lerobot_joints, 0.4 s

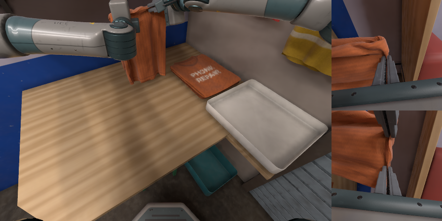R joints 106 25 -94 97 -134 41 -23, 799 54 1169, 77 54 -34, 30 17 94, 4. L joints 100 33 -95 122 11 -96 6, 743 143 1164, 99 13 -6, 6 4 100, 4. Torso joints 627. Base. Head 0 50. Camera 133 0 1347, 64 0 -77, 0 -100 0
{"right_j1.pos": 105.7, "right_j2.pos": 25.4, "right_j3.pos": -94.4, "right_j4.pos": 97.3, "right_j5.pos": -134.4, "right_j6.pos": 41.1, "right_j7.pos": -23.3, "right_grip.pos": 3, "left_j1.pos": 100.0, "left_j2.pos": 32.7, "left_j3.pos": -95.2, "left_j4.pos": 122.1, "left_j5.pos": 11.2, "left_j6.pos": -96.0, "left_j7.pos": 6.3, "left_grip.pos": 3, "t1.pos": 626.5, "forward.pos": 0.0, "left.pos": 0.0, "turn_left.pos": 0.0, "pan.pos": 0.0, "tilt.pos": 50.0}

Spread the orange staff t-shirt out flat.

{"right_j1.pos": 101.8, "right_j2.pos": 22.8, "right_j3.pos": -93.6, "right_j4.pos": 90.9, "right_j5.pos": -139.4, "right_j6.pos": 34.9, "right_j7.pos": -24.5, "right_grip.pos": 0, "left_j1.pos": 98.4, "left_j2.pos": 33.0, "left_j3.pos": -97.9, "left_j4.pos": 117.6, "left_j5.pos": 5.0, "left_j6.pos": -93.5, "left_j7.pos": 6.5, "left_grip.pos": 0, "t1.pos": 626.9, "forward.pos": -0.1, "left.pos": 0.0, "turn_left.pos": 0.0, "pan.pos": 0.0, "tilt.pos": 50.0}
